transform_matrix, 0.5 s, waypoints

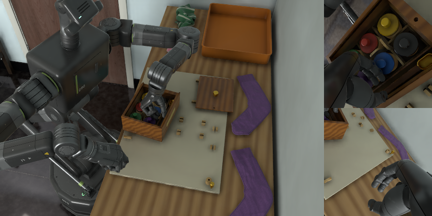R 432 -258 162, 1 0 -100, 70 71 0, 22, tips 15 29 125, 24 65 125, 6 65 125, -10 40 66, -21 39 59. L 411 62 83, 48 -2 -88, 87 13 47, 17, tips 14 -30 125, 24 -61 125, 6 -62 125, -10 -41 59, -22 -41 53. Camera 867 -646 1074, -35 56 -75, 85 53 0
right matrix: -0.710 0.704 0.005 0.432 0.704 0.710 0.001 -0.258 -0.003 0.004 -1.000 0.162; gripper: 0.022; thumb: 0.015 0.029 0.125; index: 0.024 0.065 0.125; middle: 0.006 0.065 0.125; ring: -0.010 0.040 0.066; little: -0.021 0.039 0.059
left matrix: -0.109 0.873 0.476 0.411 0.991 0.134 -0.019 0.062 -0.080 0.469 -0.879 0.083; gripper: 0.017; thumb: 0.014 -0.030 0.125; index: 0.024 -0.061 0.125; middle: 0.006 -0.062 0.125; ring: -0.010 -0.041 0.059; little: -0.022 -0.041 0.053

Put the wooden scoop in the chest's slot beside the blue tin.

right matrix: -0.710 0.704 0.005 0.432 0.704 0.710 0.001 -0.259 -0.003 0.005 -1.000 0.163; thumb: 0.014 0.028 0.125; middle: 0.006 0.066 0.125; little: -0.021 0.040 0.060
left matrix: -0.108 0.871 0.479 0.405 0.992 0.128 -0.010 0.061 -0.070 0.474 -0.878 0.097; thumb: 0.015 -0.031 0.124; index: 0.024 -0.062 0.125; middle: 0.006 -0.063 0.125; ring: -0.010 -0.040 0.065; little: -0.022 -0.039 0.060
